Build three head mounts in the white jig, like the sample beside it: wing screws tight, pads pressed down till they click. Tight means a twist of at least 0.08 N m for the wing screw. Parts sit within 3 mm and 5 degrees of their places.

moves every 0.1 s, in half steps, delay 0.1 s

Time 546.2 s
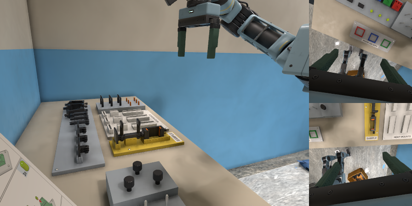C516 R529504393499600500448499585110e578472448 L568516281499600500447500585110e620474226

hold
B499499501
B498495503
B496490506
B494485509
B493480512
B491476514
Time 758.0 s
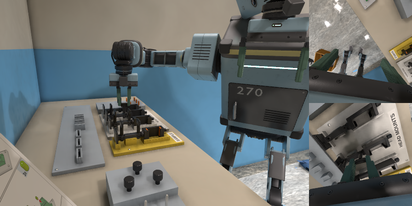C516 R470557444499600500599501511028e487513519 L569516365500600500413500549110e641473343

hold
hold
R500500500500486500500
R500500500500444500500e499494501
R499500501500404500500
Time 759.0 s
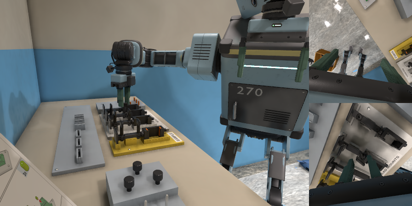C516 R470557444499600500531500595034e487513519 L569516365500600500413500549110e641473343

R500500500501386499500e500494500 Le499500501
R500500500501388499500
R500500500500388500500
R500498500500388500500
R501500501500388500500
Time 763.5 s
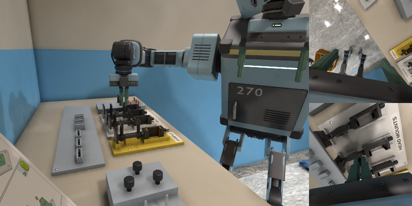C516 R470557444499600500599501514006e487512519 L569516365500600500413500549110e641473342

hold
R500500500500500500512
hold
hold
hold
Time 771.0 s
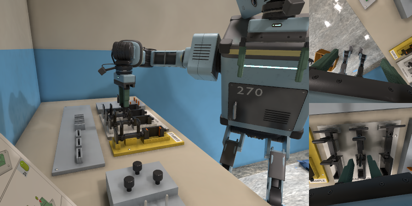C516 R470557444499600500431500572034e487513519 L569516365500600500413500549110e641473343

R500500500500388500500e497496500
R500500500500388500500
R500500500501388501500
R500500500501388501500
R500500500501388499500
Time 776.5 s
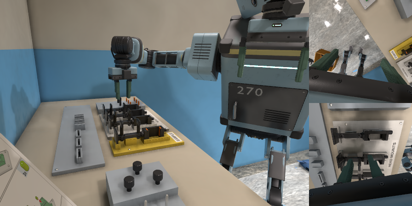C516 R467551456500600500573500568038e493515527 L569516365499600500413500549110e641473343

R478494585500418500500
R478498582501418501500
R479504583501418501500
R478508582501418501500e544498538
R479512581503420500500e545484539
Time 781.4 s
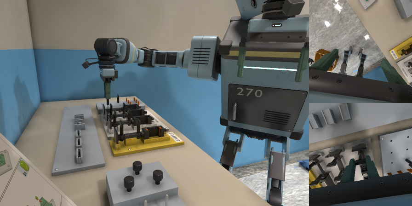C516 R449553458499600501463499593027e490513523 L569516365500600500413500549110e641473343

R500512500
R500512500
R500510500
R500510500
R500510500
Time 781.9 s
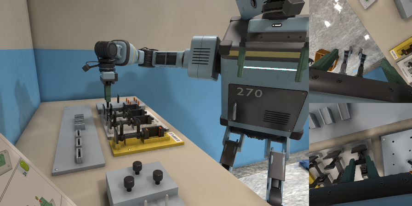C516 R449556458499600501463499593027e490513523 L569516365500600500413500549110e641473343

hold
hold
R500502500500540500500e501494501
R500502500499580499500
R500502500499594499500
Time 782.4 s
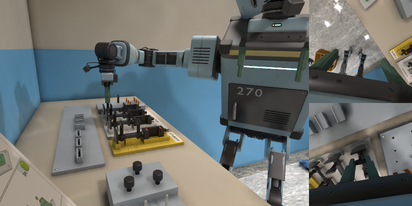C516 R449557458499600500483499599027e491512524 L569516365499600500413500549110e641473343

R500502500500594500500
R500502500500594500500
R500502500500594500500e499496501
R500502500499594501500
R500502500499594501500
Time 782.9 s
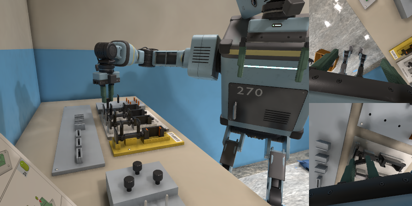C516 R449557458499600500573500568027e491512524 L569516365499600500413500549110e641473343

R500502500500596500500
R500502500500596500500
R500502500499594501500e499496501
R500502500499588501510
R500500500500554500507
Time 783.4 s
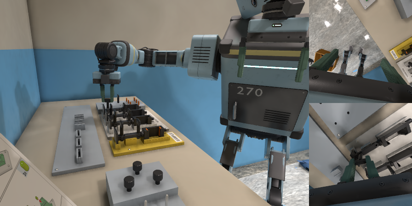C516 R449557458499600500599501487031e491512524 L569516365499600500413500549110e641473343

R499500499500518500500
hold
R500500500500492500500
R500500500500452500500
R500500500500410500500
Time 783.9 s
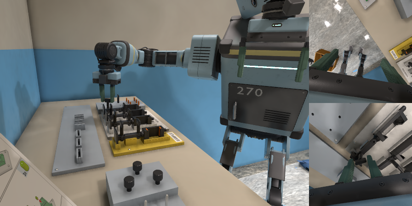C516 R449557458499600501599501486034e490512523 L569516365499600500413500549110e641473343

R500498500501392499500
R500498500501388499500e499496501
R500498500500388500500
R501500501500388500500
R500500500501388499500
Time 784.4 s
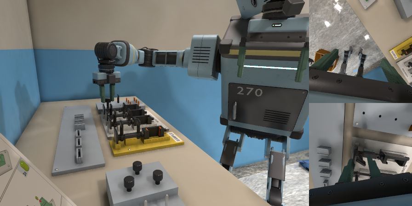C516 R449557458499600500563501577034e491512524 L569516365500600500413500549110e641473343

R500500500503388500500e499494499 Le500502500
R500498500501386501500
R500498500501388499500
R499498501501388499500
R500500500501388499500
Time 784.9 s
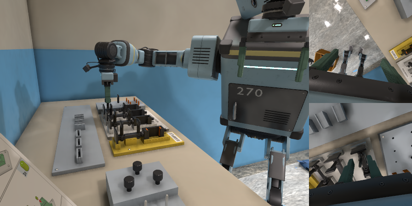C516 R449557458499600501463499593034e491512524 L569516365499600500413500549110e641473343

R500500500501388499500e499496501
R500498500500388500500
R500500500500386500500
R500500500500386500500
R500500500503388500500
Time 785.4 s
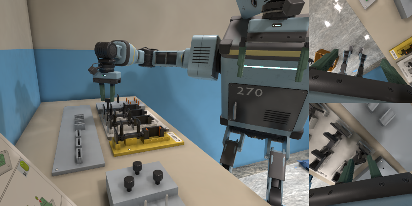C516 R449557458499600500401499511034e491512524 L569516365500600500413500549110e641473343

R500498500503388500500e497496500
R500498500501388499500
R500500500500388500489
R500500500500388500500
R500498500501396499473e499496501
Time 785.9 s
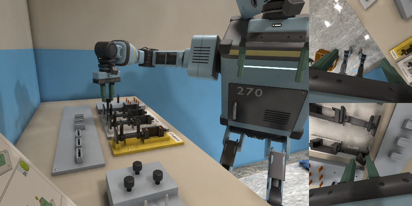C516 R449557458499600500443500418023e491513523 L569516365500600500413500549110e641473343

R500500500501436499500
R500500500500478500500
hold
R500500500500508500500
R500500500500548500500
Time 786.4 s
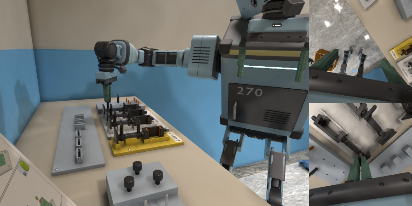C516 R449556458499600500478500403006e490512523 L569516365500600500413500549110e641473343

R500502500499590501500
R500502500499608501500
R500500500500612500500e497496500
R499500499500612500500
R500502500500612500500
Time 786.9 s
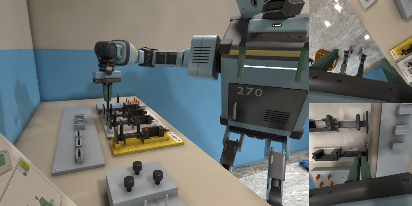C516 R449556458499600501406500465006e490512523 L569516365500600500413500549110e641473343

R500502500499612501500
R499502501499612501500e500498503
R499502501500612500500
R500502500500614500500
R500502500500614500500
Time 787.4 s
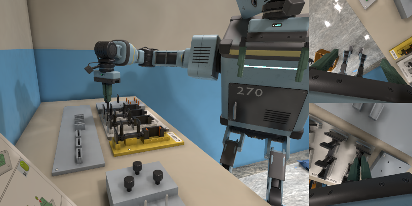C516 R449556458499600500424499565006e490513523 L569516365499600500413500549110e641473343

R500502500499612501500e499496501
R500502500499612501500
R500502500500612500500
R499502501500612500500
R499502501500612500500
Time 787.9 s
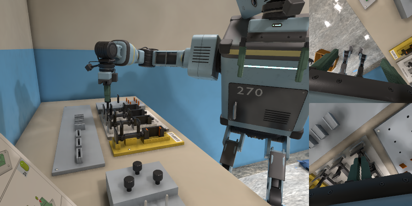C516 R449556458499600500510500599006e490512523 L569516365499600500413500549110e641473343

R500502500499614501500e499496501
R500502500499614501500
R500502500499612501500
R500502500500612500500
R500502500500612500500e499498499
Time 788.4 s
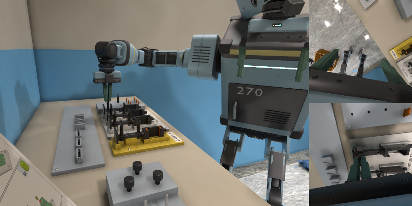C516 R449556458499600500592501538006e491513524 L569516365500600500413500549110e641473343

R500502500500604500500
R499502501500564500500
R499502501500522500500
hold
R500502500
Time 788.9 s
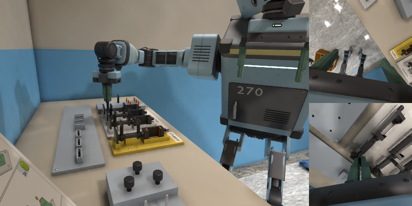C516 R449556458499600500598501478006e491513523 L569516365500600500413500549110e641472343

R500502500500500500512
hold
hold
hold
R500498500501492501516
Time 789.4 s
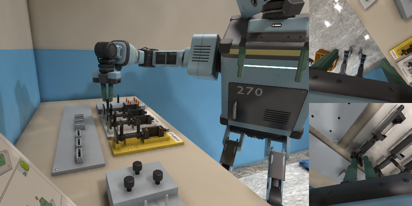C516 R449557458499600500598501478018e491513524 L569516365500600500413500549110e641472343

R500500500501452501500
R500500500501410499500
R500500500501390499500e497496500
R500500500501388499500
R500500500501388499500
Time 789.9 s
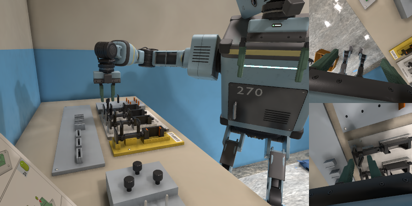C516 R449557458499600501590500544034e490512523 L569516365500600500413500549110e641473343

R499498499500388500500
R500500500500388500500e499496501
R500500500501388499500
R500500500501386499500
R500500500500386500500
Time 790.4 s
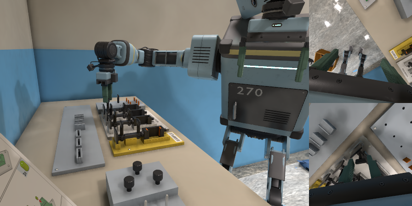C516 R449556458499600501504500600034e490512523 L569516365499600500413500549110e641473343

R500500500500388500500
R500500500503388500500e497496500
R500500500503388500500
R500500500501388499500
R500500500501388499500
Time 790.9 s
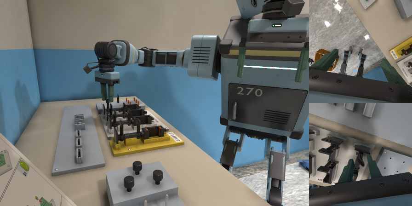C516 R449556458499600501409499542034e490513523 L569516365500600500413500549110e641473343

R500500500500388500500e500496503
R500500500500386500500
R500500500501388499500
R500500500503388500500
R500500500501388501500
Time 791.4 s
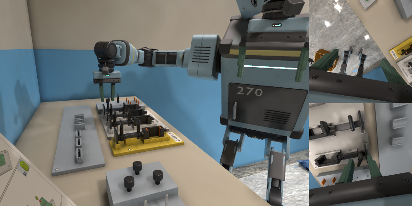C516 R449556458499600500414500450034e490512523 L569516365500600500413500549110e641473343

R501500501500388500500e500496503
R500500500501396499466
R500500500501434499500
hold
hold
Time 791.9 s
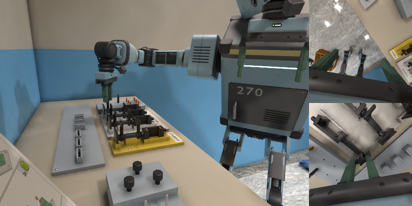C516 R449556458499600501479501402027e490512523 L569516365500600500413500549110e641473343

R500500500499508501500
R500500500499548501500
R500500500500590500500
R500500500500608500500e497496500
R500500500499612501500
